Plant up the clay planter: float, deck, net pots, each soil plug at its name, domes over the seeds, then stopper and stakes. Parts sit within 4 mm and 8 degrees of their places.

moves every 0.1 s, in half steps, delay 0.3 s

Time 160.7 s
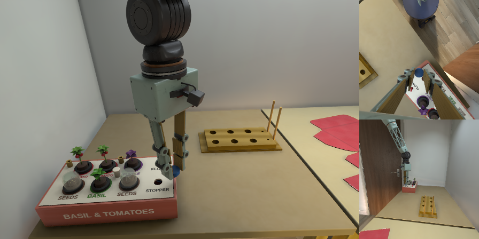C529 R489586349502600500429501429031e543408304

R497516500
R500510500
hold
hold
R500512500
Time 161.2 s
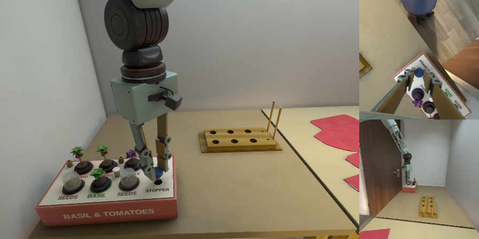C529 R481589350500600500429500429031e539413305

R500522500
R500530500
R501528499
R500528500
R501530499
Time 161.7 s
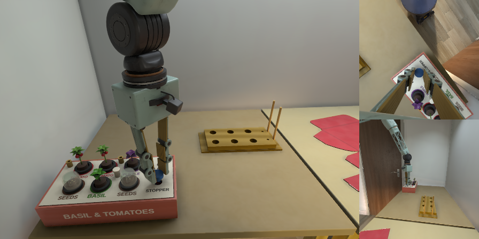C529 R481592350500600500429500429031e538415305

R501538499
R501538499
R501534499
hold
hold
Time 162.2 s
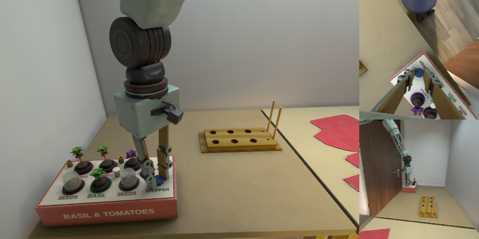C529 R481597350500600500429500429031e536418307

R501518499
R501504499499500499511
R501502499
hold
R500500500500500500500
R500498500
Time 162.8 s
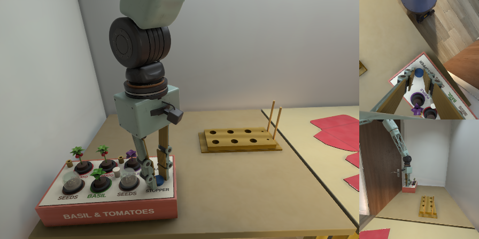C529 R481597350500600500429500429031e536418307

R500486500
R501470501
R506444503
R514422505500500500484
R534410514500504500500
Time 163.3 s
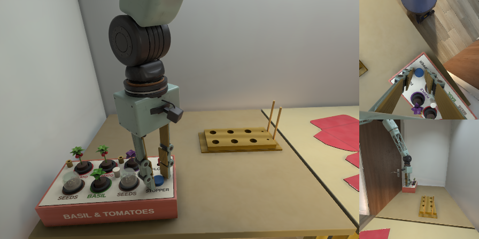C529 R481595350500600500429500429042e537417306

R554412522499508499500
R574432530499514499500
R591454535499518499500
R601476539499520499500
R604490542497520497500
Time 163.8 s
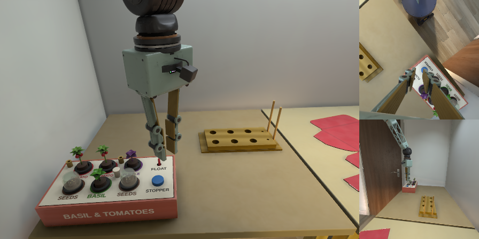C529 R490574354499600501426500432026e548402302

R604498545499522496500
R603500549500522497500
R600498552500520497500
R600498552500520497500
R597498555501522496500
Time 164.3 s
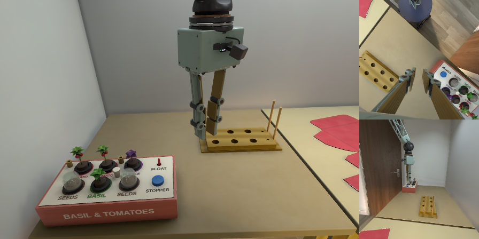C529 R517569365499600500415499448026e566393308

R597498558501522496500
R594500561500520497500
R596500562500520497500
R594498563501522496500
R593498565501522496500
